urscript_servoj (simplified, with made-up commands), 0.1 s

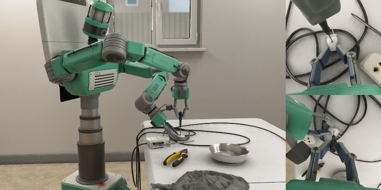R joints 109 11 58 75 -63 -70 -66, 586 -95 858, 0 0 -100, 87 49 0, 16. L joints 85 -12 69 76 47 82 -68, 559 -97 759, 68 14 -72, 20 -98 0, 17. Torso joints 224. Base. Camera 1001 -1444 1168, -41 90 -15, 91 41 -1
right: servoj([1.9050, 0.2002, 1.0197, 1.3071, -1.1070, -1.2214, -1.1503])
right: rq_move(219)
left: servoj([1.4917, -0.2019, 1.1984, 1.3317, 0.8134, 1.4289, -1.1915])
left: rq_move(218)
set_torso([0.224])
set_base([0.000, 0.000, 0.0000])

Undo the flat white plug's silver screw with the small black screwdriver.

right: servoj([1.8727, 0.2122, 1.0650, 1.2997, -1.1514, -1.2478, -1.6456])
right: rq_move(238)
left: servoj([1.4907, -0.2019, 1.1974, 1.3301, 0.8122, 1.4275, -1.1920])
left: rq_move(233)
set_base([0.000, 0.000, 0.0001])
